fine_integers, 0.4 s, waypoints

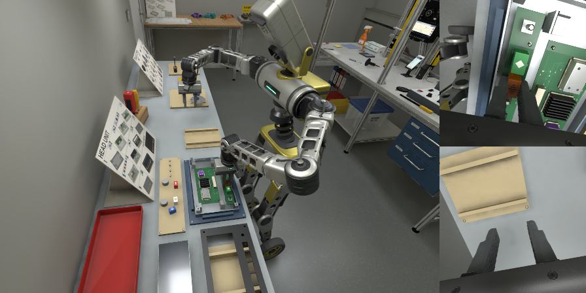R 380 -290 1033, 0 0 -100, 98 -19 0, 40. L 354 160 910, 0 0 -100, 98 -19 0, 15. Base. Camera 653 736 1645, -31 -70 -64, -93 37 5
37960,-28966,103271,-24263,-19937,52,3988,35442,15987,90951,24186,20039,45,1485,0,0,0

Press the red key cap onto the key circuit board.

37985,-28901,103254,-24206,-20054,-38,3988,35448,15977,90749,24271,19934,59,2785,-24,13,0
